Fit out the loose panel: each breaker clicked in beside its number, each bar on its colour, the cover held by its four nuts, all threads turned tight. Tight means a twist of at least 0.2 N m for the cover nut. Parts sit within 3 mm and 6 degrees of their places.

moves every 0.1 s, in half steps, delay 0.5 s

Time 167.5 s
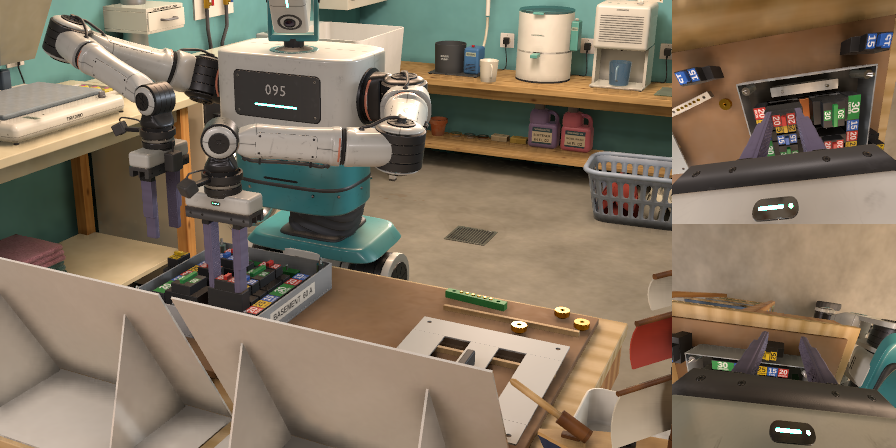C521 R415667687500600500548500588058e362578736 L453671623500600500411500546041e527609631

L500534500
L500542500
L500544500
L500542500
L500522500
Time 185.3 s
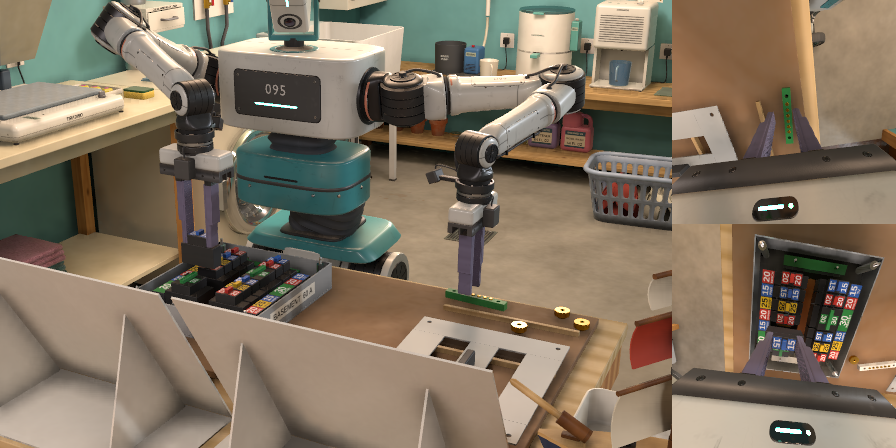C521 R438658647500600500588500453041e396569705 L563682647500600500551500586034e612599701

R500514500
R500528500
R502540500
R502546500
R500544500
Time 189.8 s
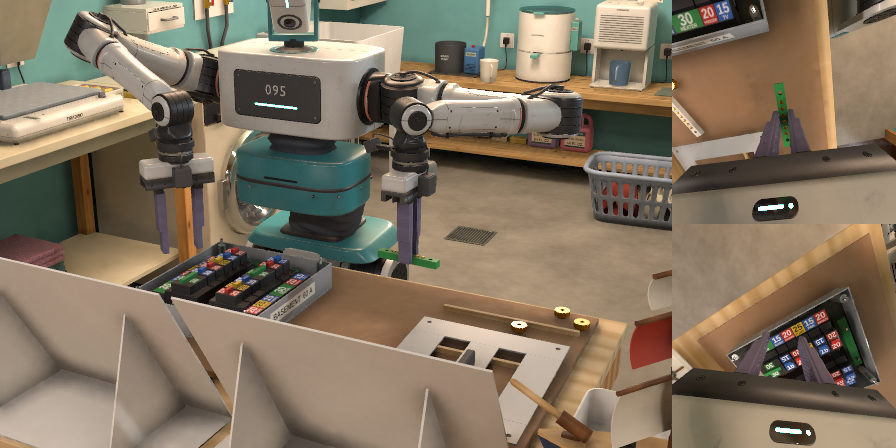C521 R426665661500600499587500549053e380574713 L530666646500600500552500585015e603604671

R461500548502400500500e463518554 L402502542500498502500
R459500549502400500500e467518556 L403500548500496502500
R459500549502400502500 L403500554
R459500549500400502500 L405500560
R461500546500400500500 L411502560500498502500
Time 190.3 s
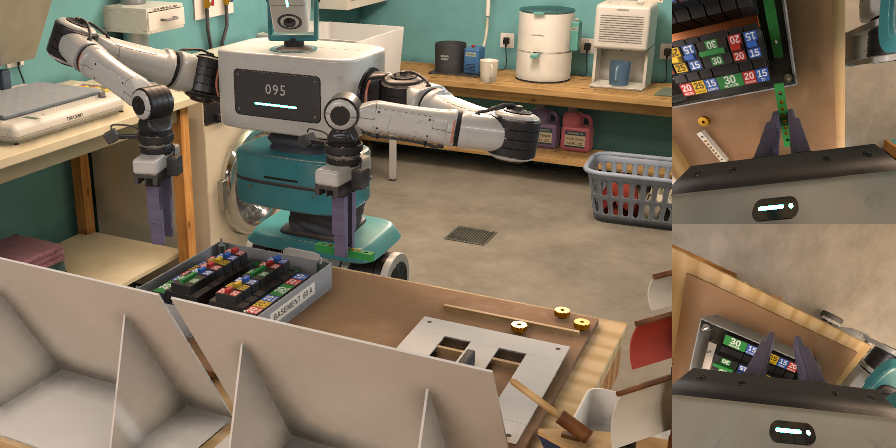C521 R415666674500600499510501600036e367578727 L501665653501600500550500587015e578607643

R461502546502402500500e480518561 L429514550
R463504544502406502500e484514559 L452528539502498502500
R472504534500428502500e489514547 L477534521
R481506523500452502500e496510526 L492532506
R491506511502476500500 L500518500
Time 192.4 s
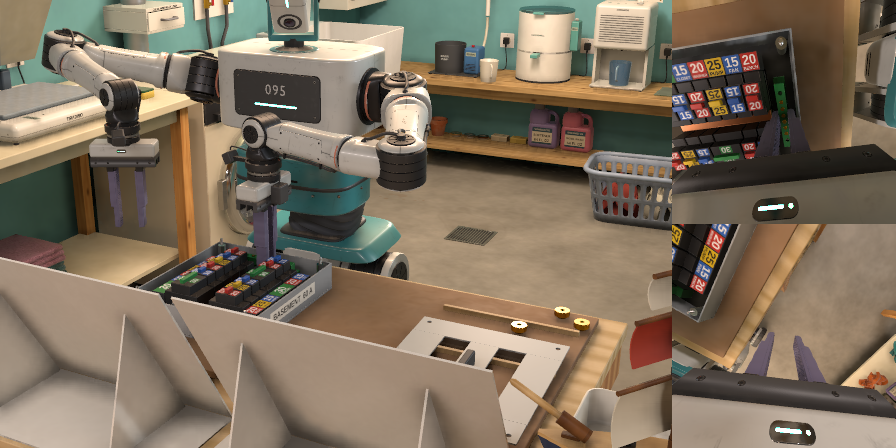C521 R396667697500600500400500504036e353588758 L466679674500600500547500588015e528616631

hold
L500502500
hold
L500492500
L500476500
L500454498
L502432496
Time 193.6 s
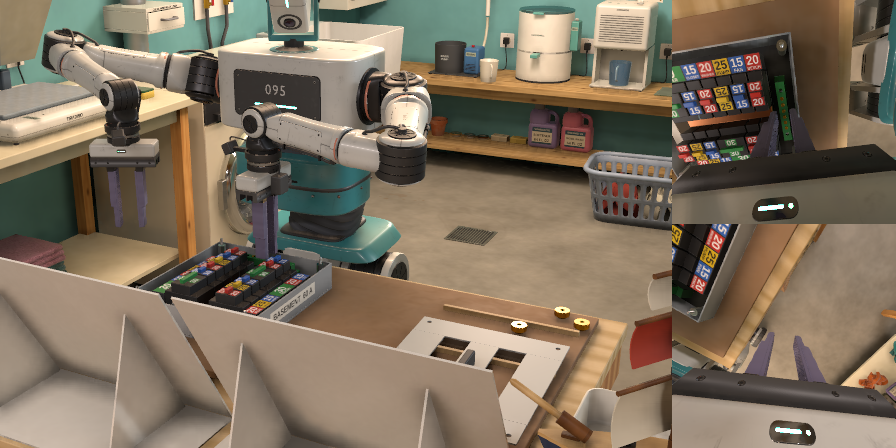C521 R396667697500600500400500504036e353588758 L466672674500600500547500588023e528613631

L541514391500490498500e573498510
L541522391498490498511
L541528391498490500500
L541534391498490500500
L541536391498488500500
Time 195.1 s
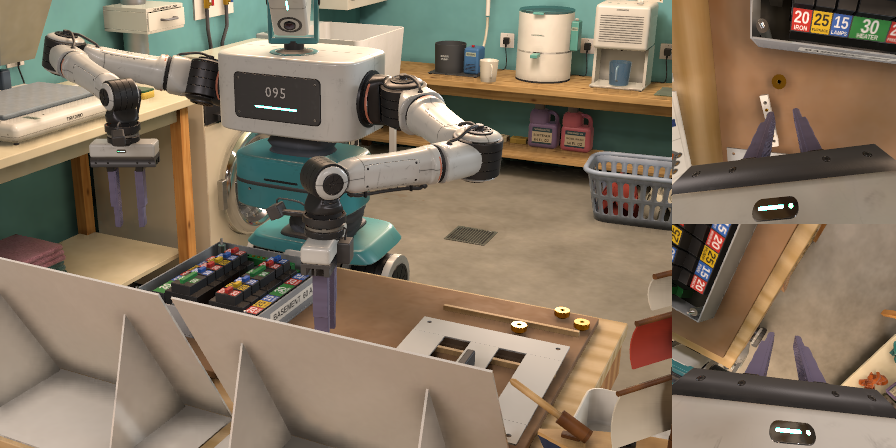C521 R396667697500600500400500504036e353589758 L496680596500600501522499597034e561613635

hold
L498500500
hold
L498500502
hold
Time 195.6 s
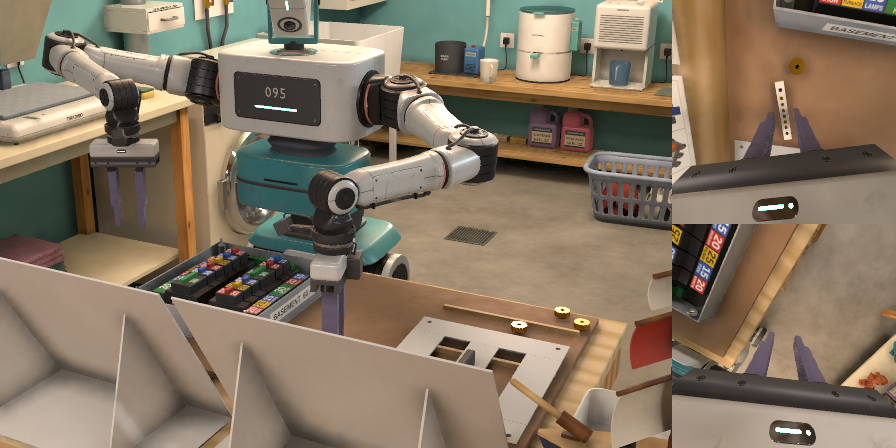C521 R396667697500600500400500504036e353589758 L499683589500600500521500598034e559614634

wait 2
L500514498
L500526498
L500528500
L500520500500500500466
L500510500
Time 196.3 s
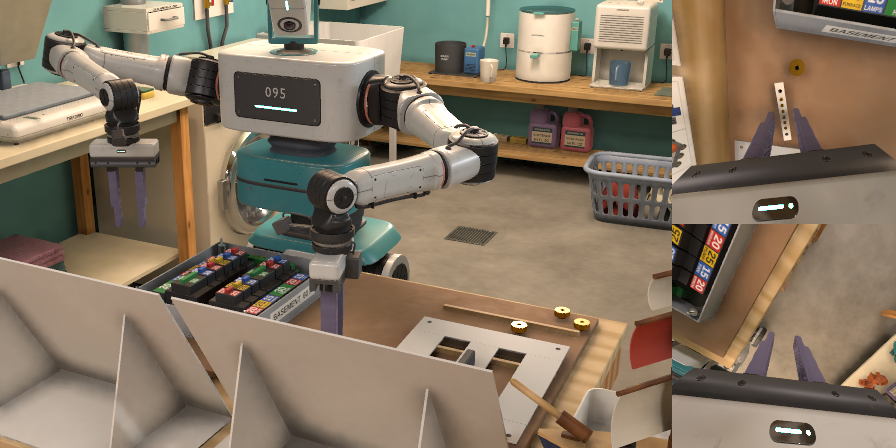C521 R396667697500600500400500504036e353589758 L498683589500600500521500598034e559614634

hold
hold
L500496500
L496484502
L488464507
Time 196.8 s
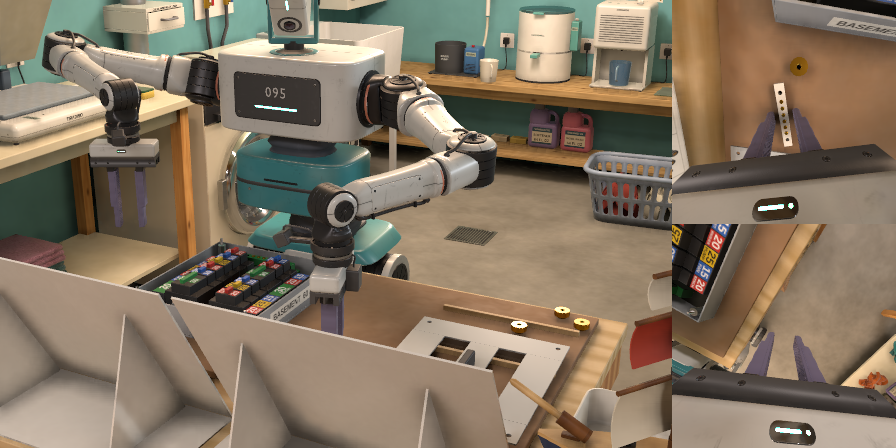C521 R396667697500600500400500504036e353589758 L498688589500600500521500598031e558616635

L461438518500506500500
L434416534500510498500
L413416545500512498500
L399432550500514500500
L397460552502514500500
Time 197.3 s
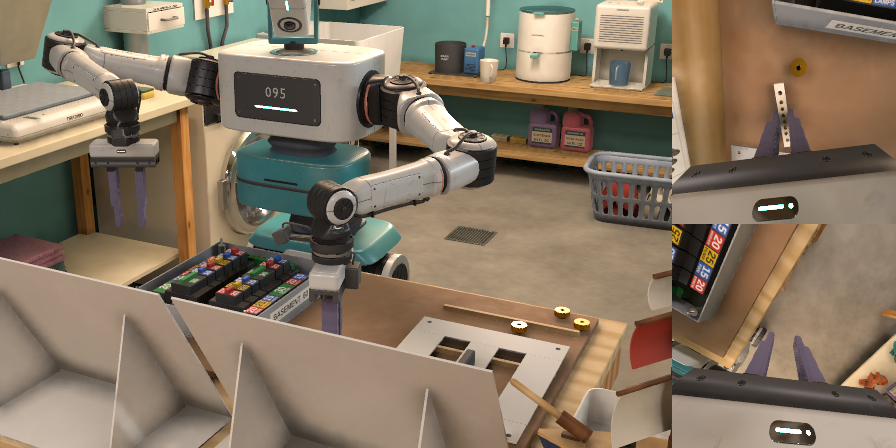C521 R396667697500600500400500504036e353589758 L498686590500600500520500598015e558616634

L395484553502514500500
L395496553500514500500
L395500553500512502500
L397500552500512502500
L401502550500514502500
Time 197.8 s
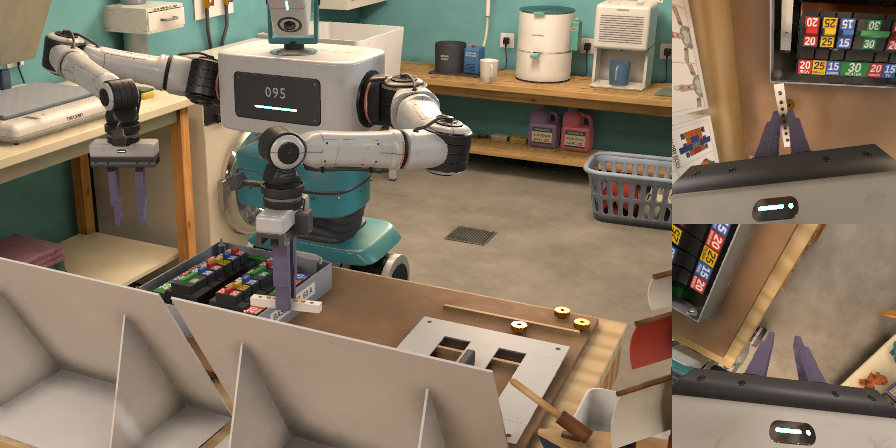C521 R396667697500600500400500504036e354589758 L476666600500600499531500595015e546609631

L422514541498512502500
L448526527
L475534512500502500500
L492534502
L500520500
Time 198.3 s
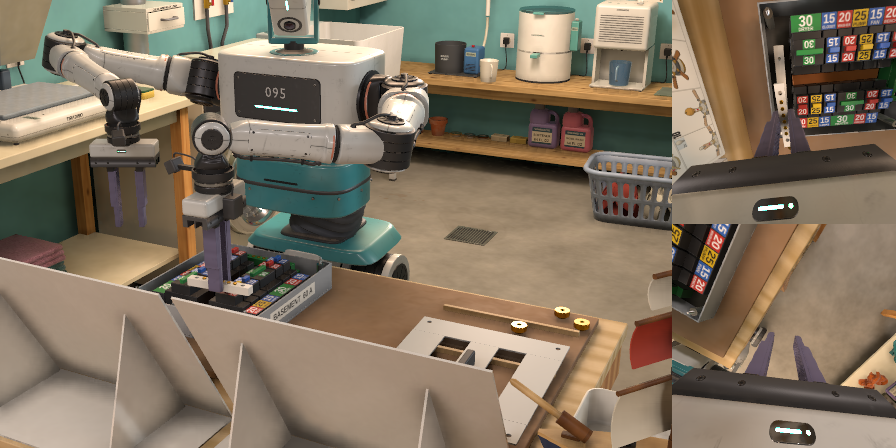C521 R396667697500600500400500504036e354589758 L447665615501600501542499591015e522607632

L502506500
hold
L500500500
hold
hold
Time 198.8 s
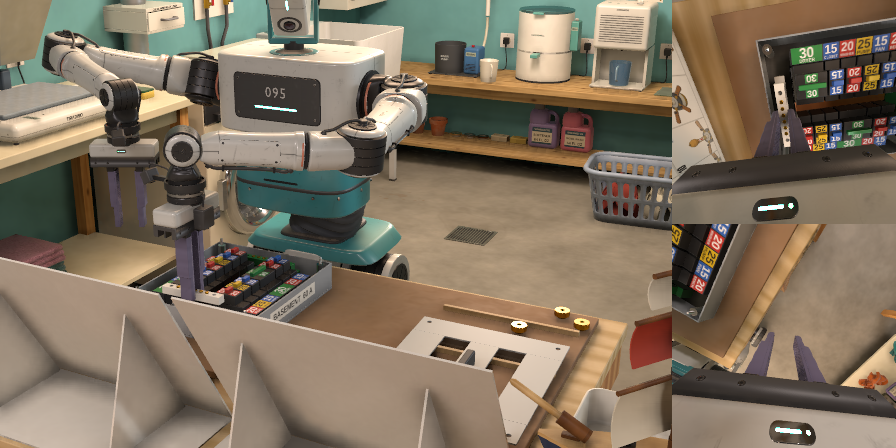C521 R396667697500600500400500504036e354589758 L438673620501600500546500589015e511610635

hold
L502500500
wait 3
Re500490496 L500512500
L498524500500502500500
L498526500
L500522502
L500514500
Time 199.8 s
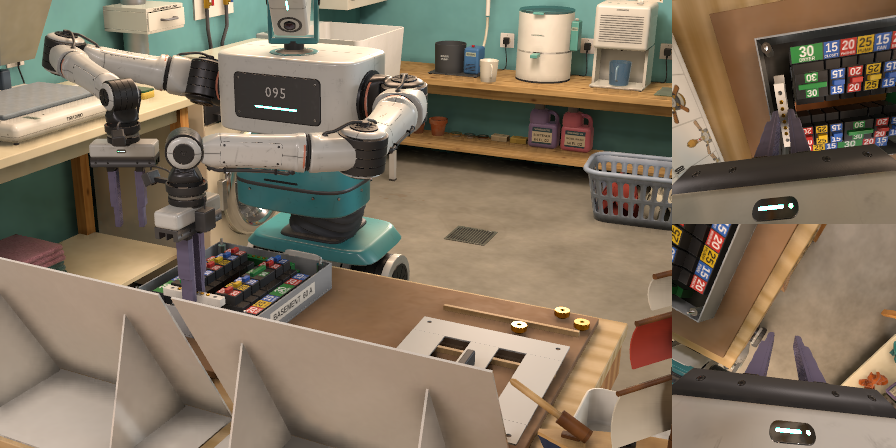C521 R396667697500600500400500504036e354589758 L438673620500600500546500589015e511611634

L500512500
hold
L500502500
hold
hold
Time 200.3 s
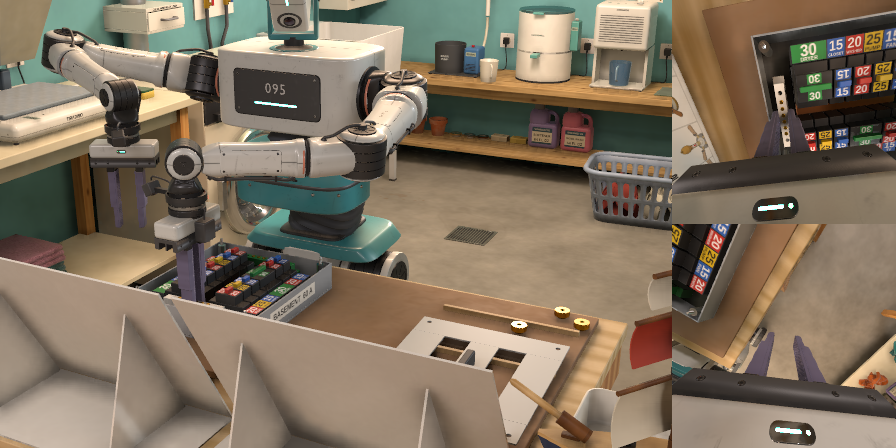C521 R396667697500600500400500504036e353588758 L438678620500600500547500588015e511612635

L502502500500500500510
L502502500500500500508
hold
hold
L498490500
L498474500
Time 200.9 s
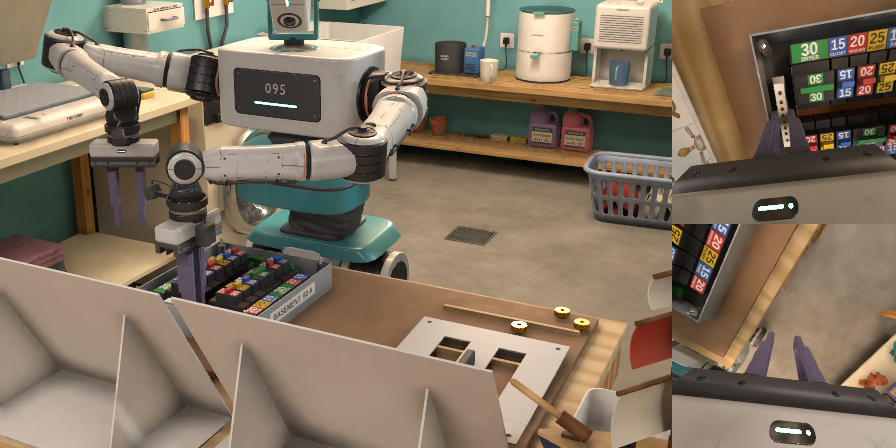C521 R396667697500600500400500504036e353588758 L438680620500600500547500588015e511613635

L502450500500498500500
L508428498500496500500
L527432488500490500500
L559458476500478500500
L586480465500466500500
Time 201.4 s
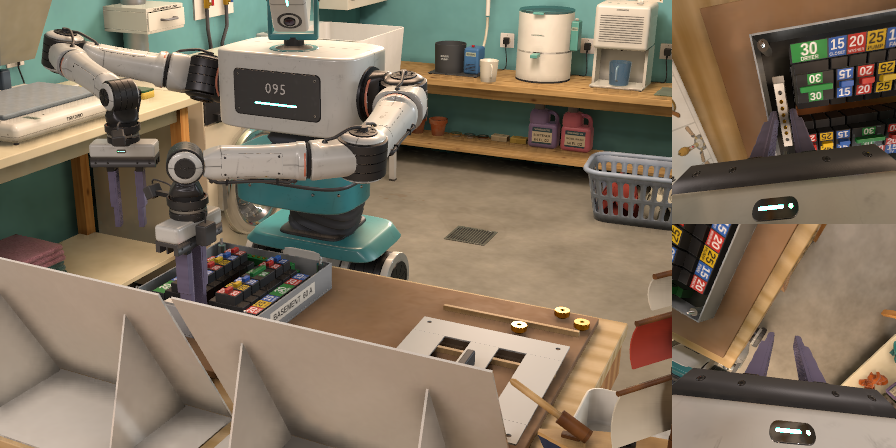C521 R396667697500600500400500504036e353588758 L438678620500600500547500588023e511613635

L604492458500458500500
L612500457502454500500
L614502457502454498500
L613500455500454498509
L613500455500454500500
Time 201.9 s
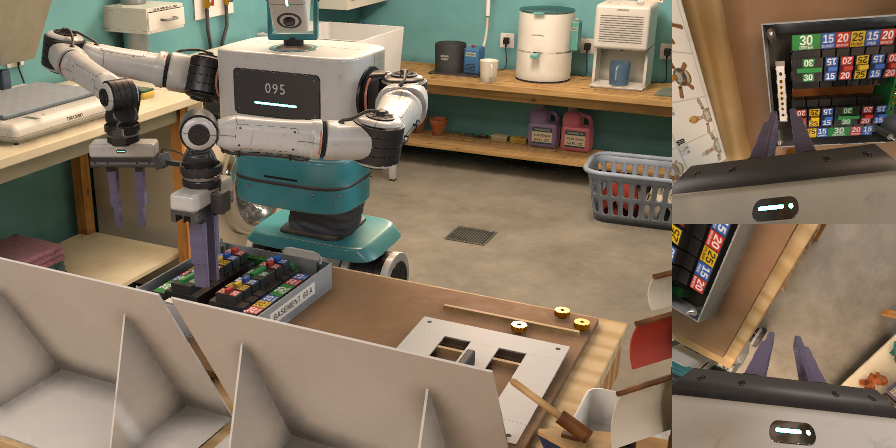C521 R396667697501600500400501504036e353588758 L447664616500600500536501593023e518606632

L613500455502454500500
L613500455502456498500
L613500455500456498500
L613500455500454498500
L613500455500454500500
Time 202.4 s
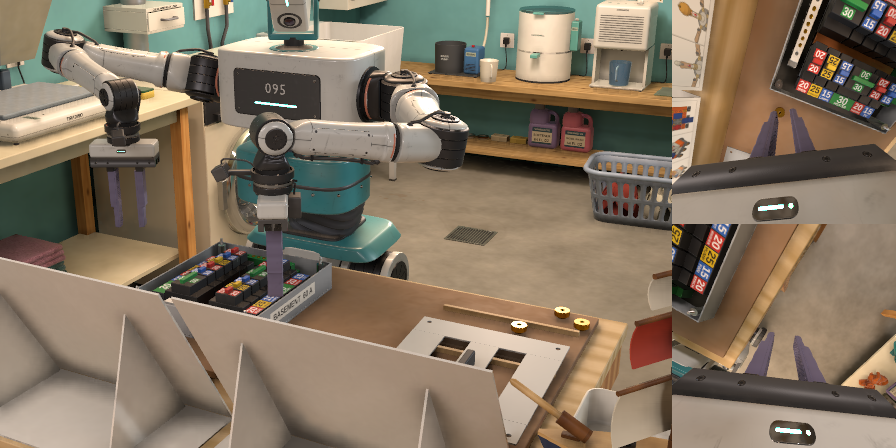C521 R396667697501600500400501504036e353588758 L478664604500600499493501600025e545607631

L613500455500454500500
L613502455500456498500
L613506455500456498500
L610526457500456498500
L606552457498458498500
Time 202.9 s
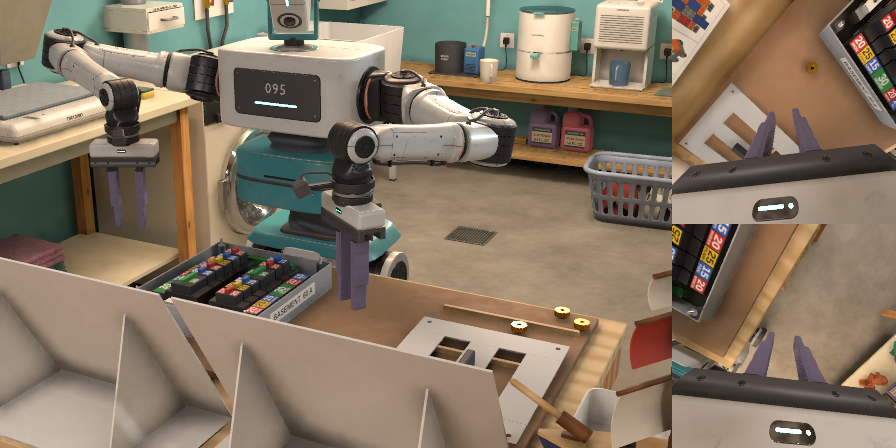C521 R396667697501600500400501504036e353588758 L509664592500600500451499587032e566607637

L584562467498466498500
L553554479498478500500
L523534491498490500500
L508514498
L500502498
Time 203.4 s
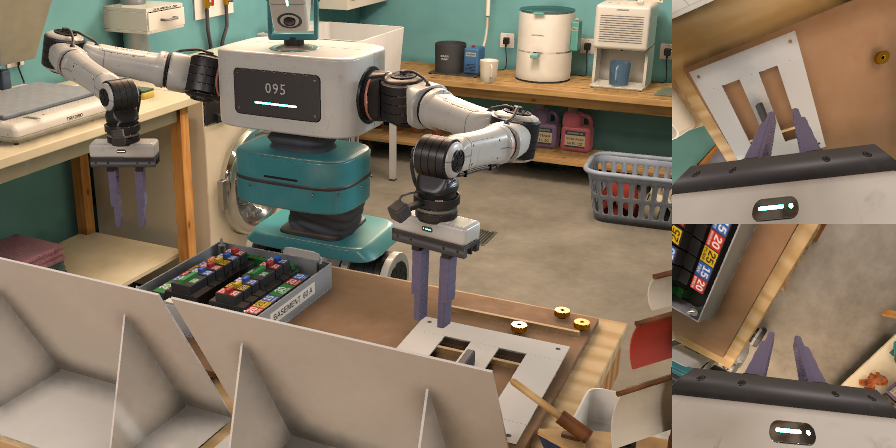C521 R396667697500600500400500504036e353588758 L540668579500600501419499558032e578607643

hold
hold
hold
hold
L496500500
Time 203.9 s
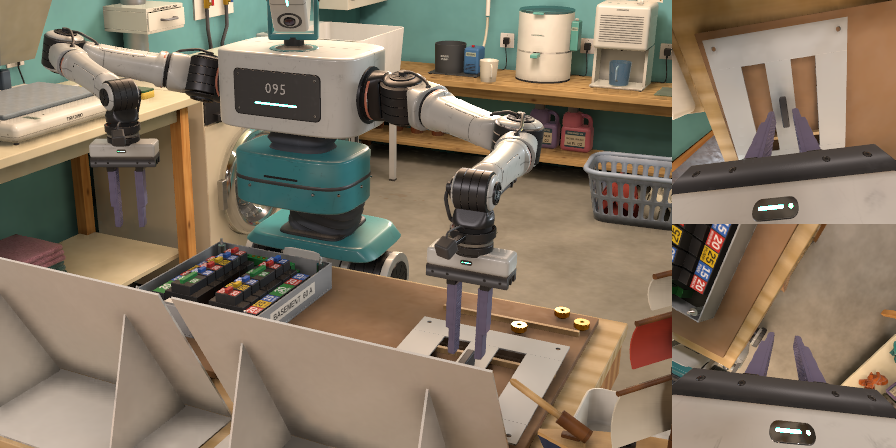C521 R396667697500600500400500504036e353588758 L551678575500600500411500546032e580610645

hold
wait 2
L502516502506500498500
L502534504510500495500
R500500500 L502536502508500496500
L502526500502500498468
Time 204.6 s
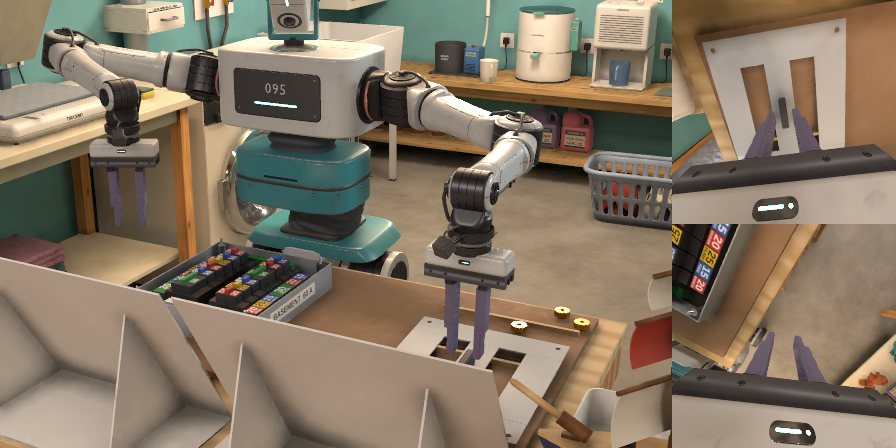C521 R396667697500600500400500504036e353588758 L550678575500600500411500546032e580610645

L500512500
hold
hold
hold
hold
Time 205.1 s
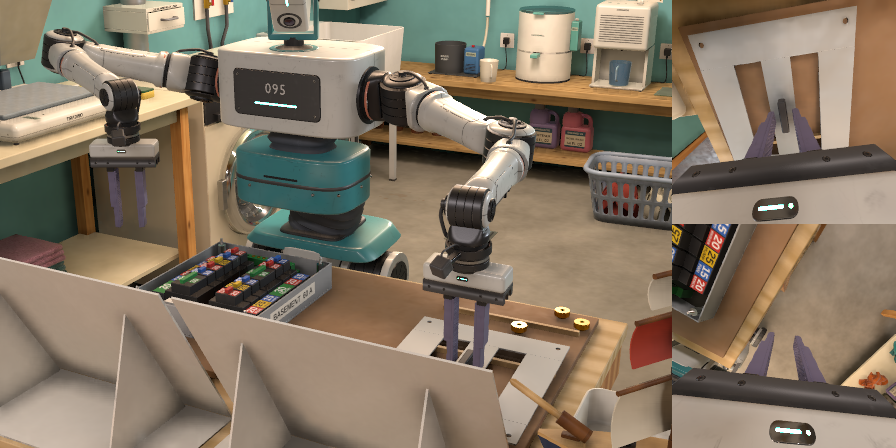C521 R396667697500600500400500504036e353588758 L551684576502600505411500546032e576612643

L498496502
L487482511
L469462522
L444428537e512472505
L427404551
L417414559
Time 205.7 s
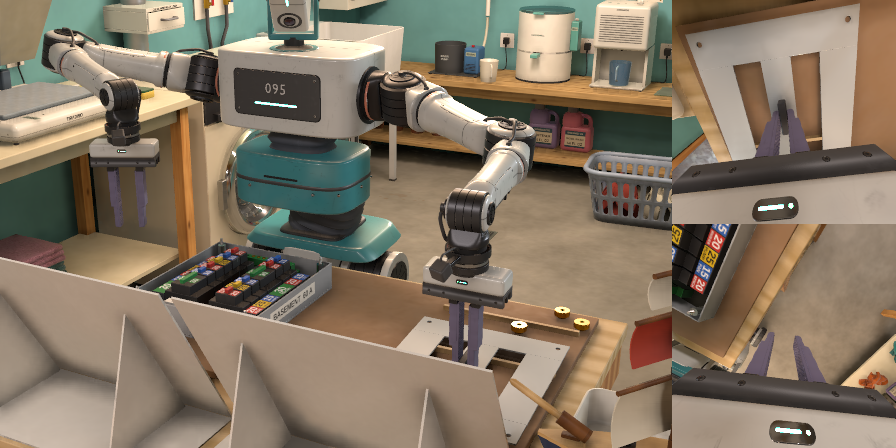C521 R396667697500600500400500504036e353588758 L551685576502600504411500547014e576613643

L416440561500500502500
L415470559
L417488559500502502500
L416496561498502502500
L416496561
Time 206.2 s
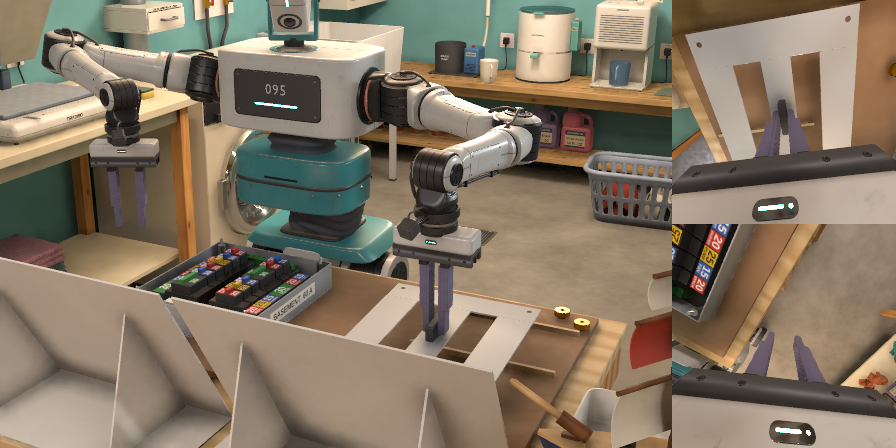C521 R396667697500600500400500504036e353588758 L537669585503600504411501546014e579608644

L415496559
L415496559
L415496559e457500479
L418496561498502502500e453498479
L418496561e449498479
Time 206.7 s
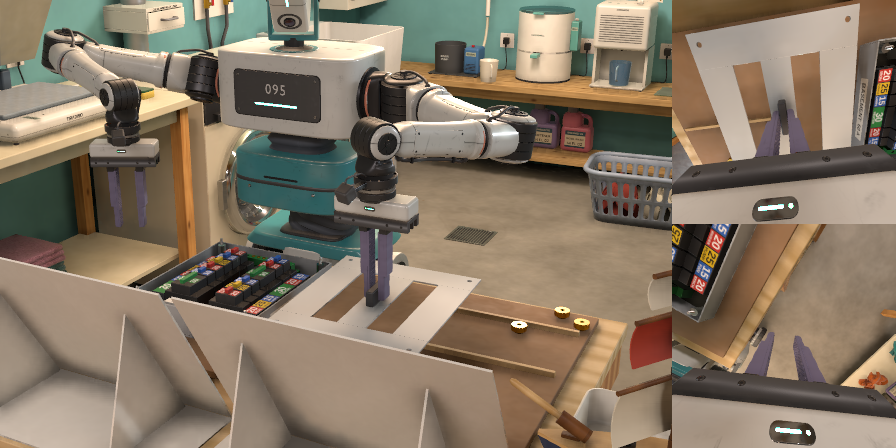C521 R396667697500600500400500504036e353588758 L514664602502600502411501546014e576607642

L417496559e437500478
L415496559e433502480
L415496559500500502500e425498483
L417496559
L417496559
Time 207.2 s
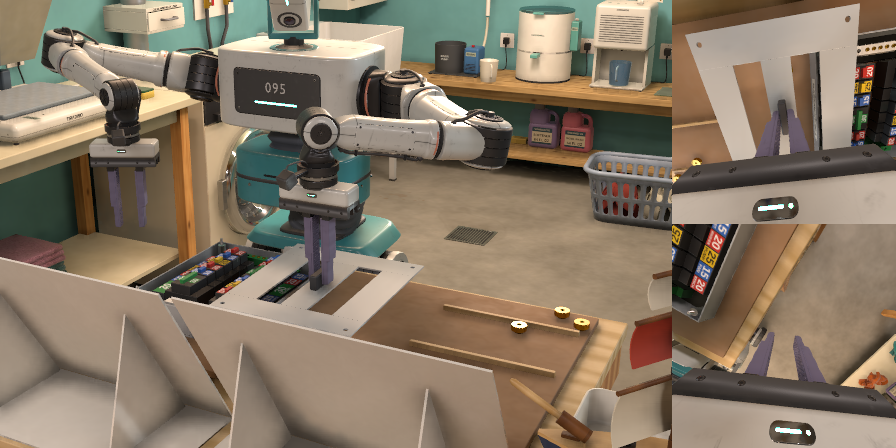C521 R396667697500600500400500504036e353588758 L491664619501600501411501547014e564608636

L417496559498502502500
L423498557
L441500544
L462502528
L483500513
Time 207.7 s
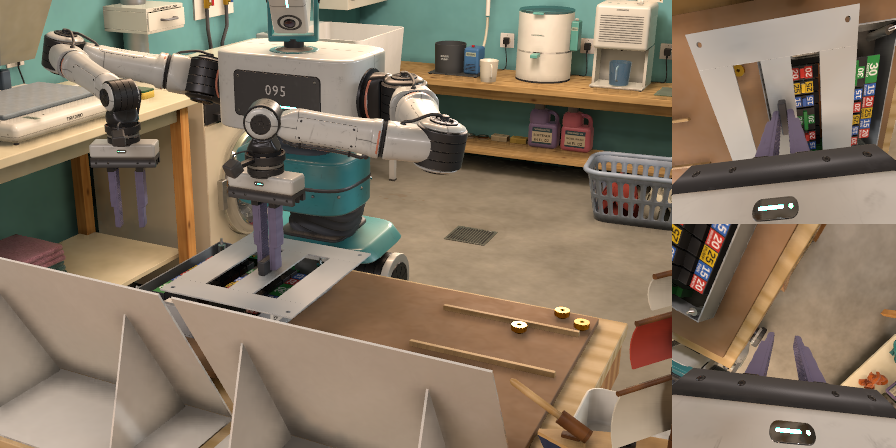C521 R396667697500600500400500504036e353589758 L468664635501600501411500546014e544608631

hold
L500496500
hold
hold
hold
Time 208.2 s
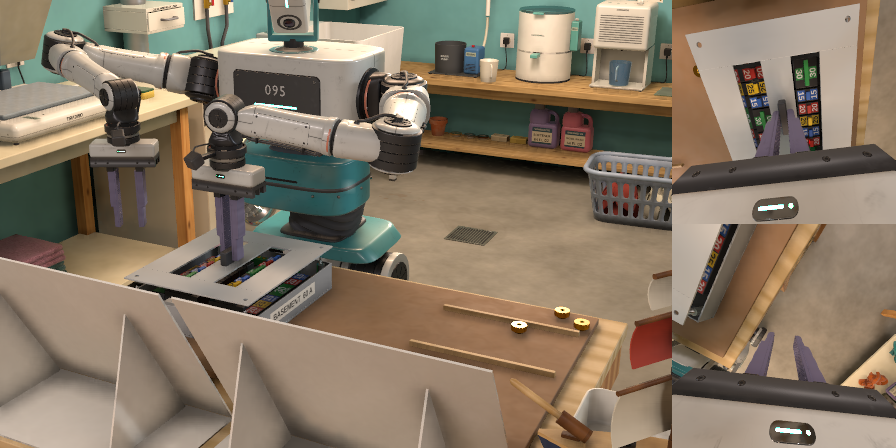C521 R396667697500600500400500504036e353589758 L452665647500600500412500547014e525608631

hold
L502496500
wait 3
L500508502
L500520504
L500522502
L500518500
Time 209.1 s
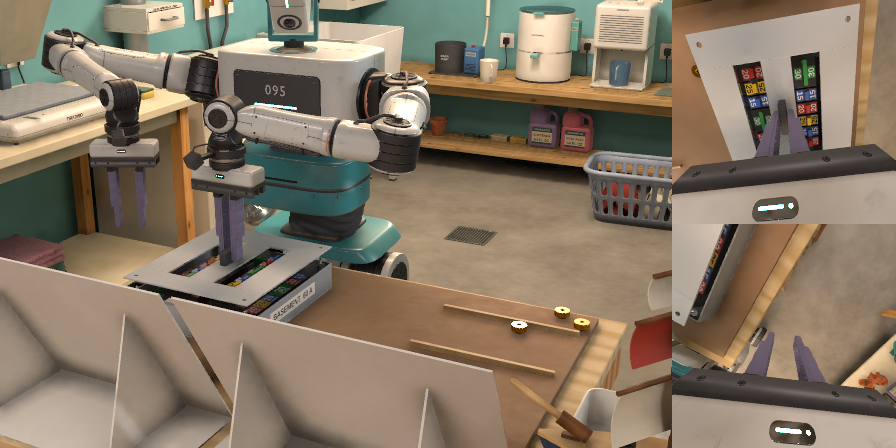C521 R396667697500600500400500504036e353589758 L452665647500600500412500547014e525608631

L500514500
L500514502
L500510500
L500506500
L500502500
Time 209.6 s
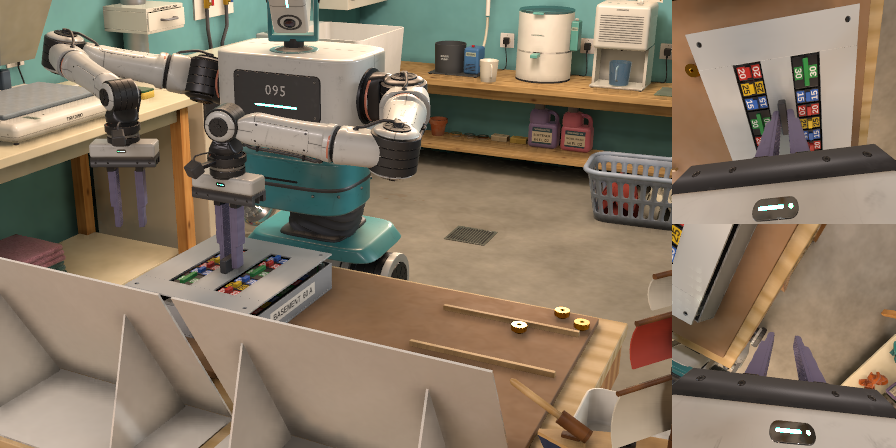C521 R396667697500600500400500504036e353589758 L452669647500600500412500547014e525610631

hold
hold
L500504500500500500510
L500504500500500500508
hold
L500502500
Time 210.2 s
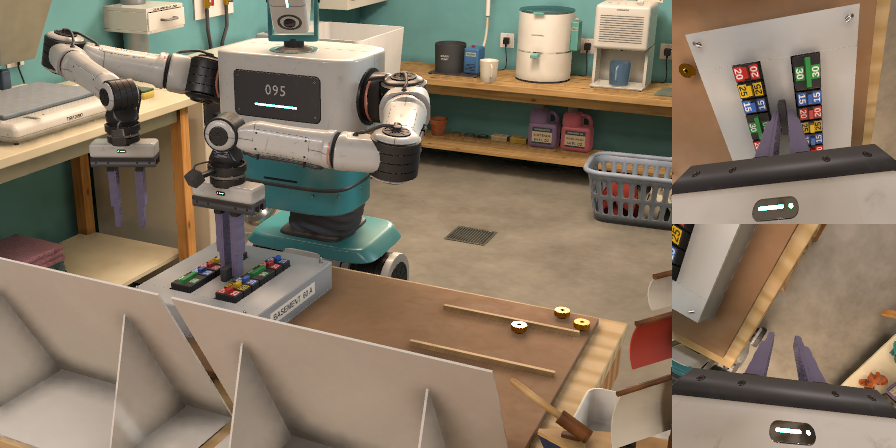C521 R396667697500600500400500504036e353589758 L452673647500600500412500547014e525612631

L500492500
L500478500
L500460500
L502446500
L509452487500488500500
L520472469500466500500
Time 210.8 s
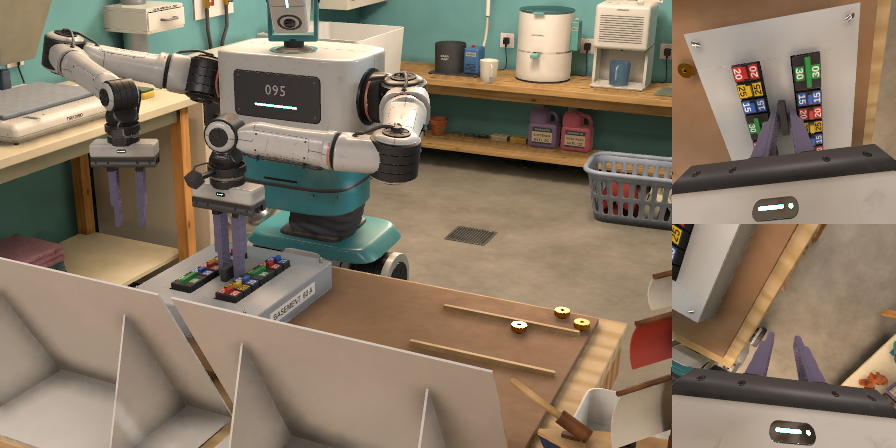C521 R396667697500600500400500504036e353589758 L452673647500600500412500547022e525612631

L535490444500442500500
L549498421500422500500
L558502408500410500520
L560504404500406500500
L558518404500406498500
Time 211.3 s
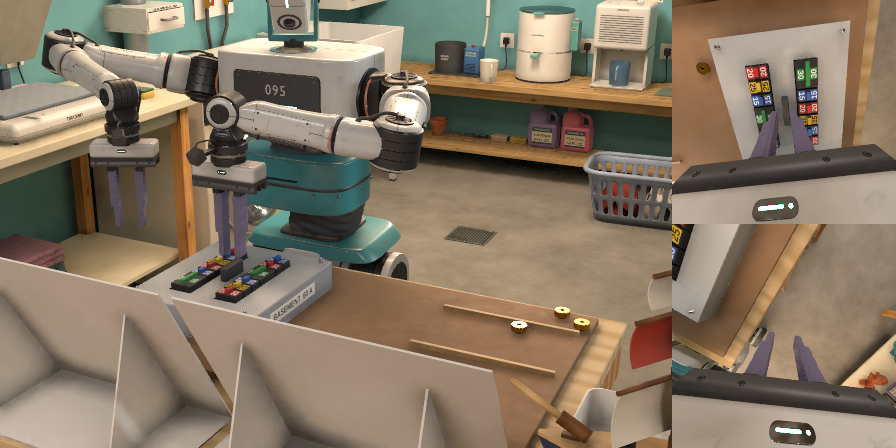C521 R396667697500600500400500504036e353589758 L453662645500600500409500540022e526607631

L558542404500406498500
L557566412500412500500
L549580425498424500500
L535574446498446498500
L516554471498472500500
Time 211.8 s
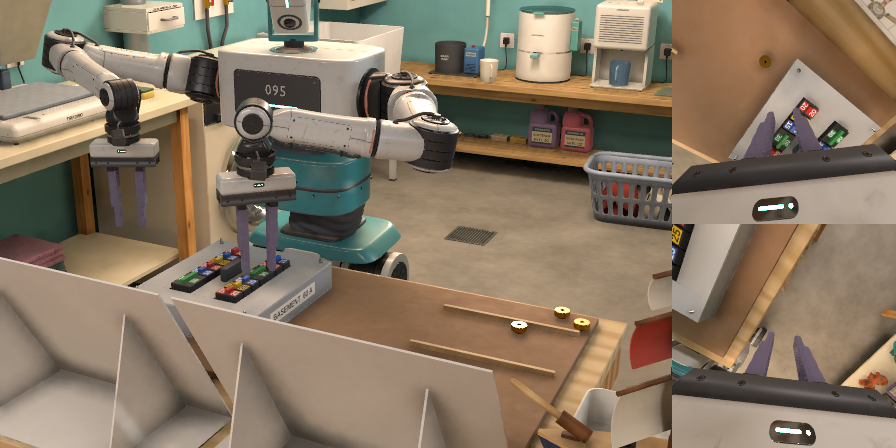C521 R396667697500600500400500504036e353589758 L468662622499600500407500463042e540607631

L503530490498490500500
L502512498
hold
hold
hold
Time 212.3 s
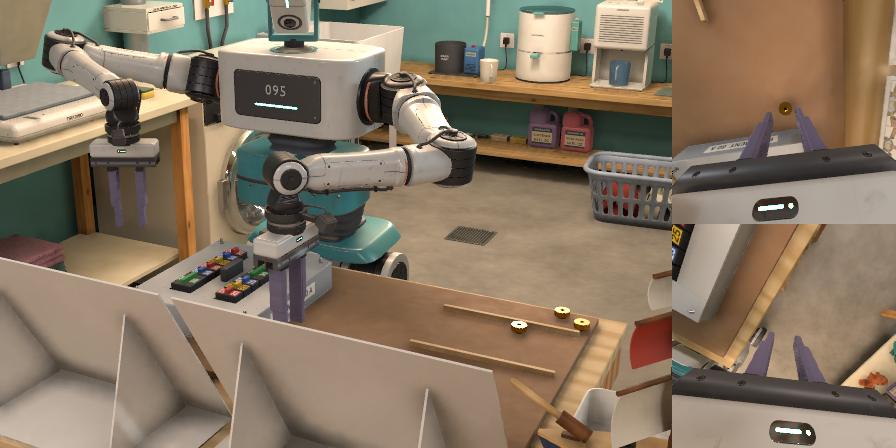C521 R396667697500600500400500504036e353589758 L480680602500600501451501413042e549614632

L498518502
L498534502500500500460
L498528500500500500460
L498508500500500500460
L500500500500500500462
L500498500
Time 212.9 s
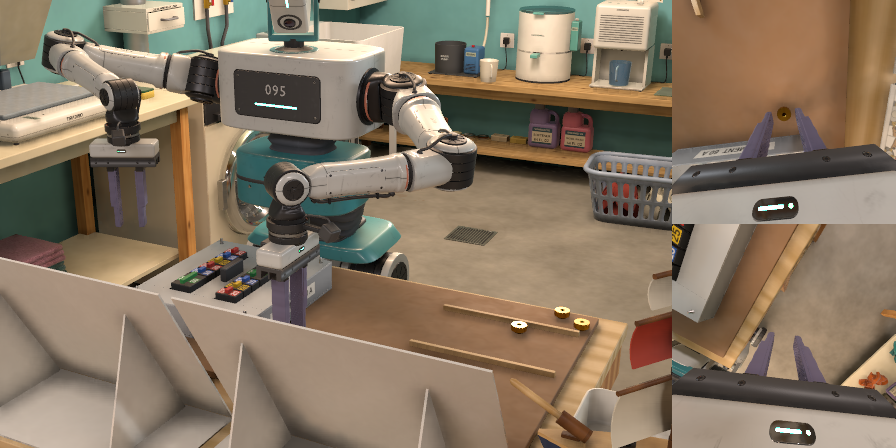C521 R396667697500600500400500504036e353589758 L481683602500600500453500412042e549616632

hold
L500496500
L500482500
L498462502
L488434505
